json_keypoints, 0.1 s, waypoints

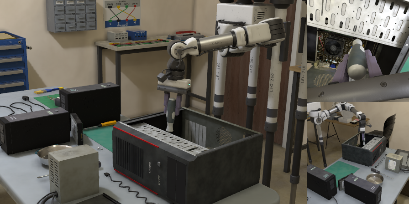R 734 135 240, 8 -1 -100, 42 -90 4, 31. Base. Camera 1837 1256 731, -64 -71 -28, -75 67 1
{"arm": {"points": [724.8, 135.9, 359.4, 723.7, 158.0, 238.8, 745.3, 112.0, 240.9]}, "base": [0.0, 0.0, 0.000]}

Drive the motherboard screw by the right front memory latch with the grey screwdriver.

{"arm": {"points": [727.1, 132.5, 360.4, 716.7, 139.6, 239.2, 755.7, 125.2, 242.2]}, "base": [-0.1, 0.5, 0.000]}
